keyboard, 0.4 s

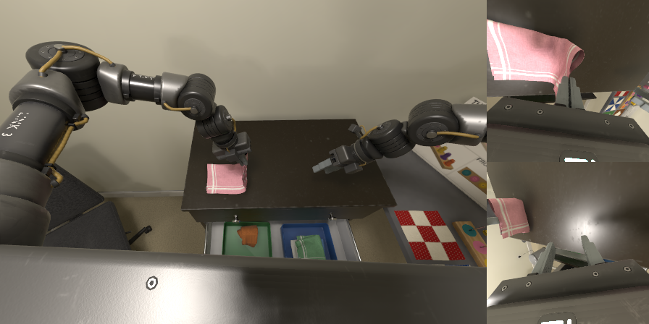R 267 540 320, -49 87 9, 86 47 20, 51. L 0 542 352, 36 93 2, 93 -36 4, 2. Base. Camera 1051, 0 84 54, 100 0 0

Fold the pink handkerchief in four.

L> a43 r2 i1 q1 l8 x1
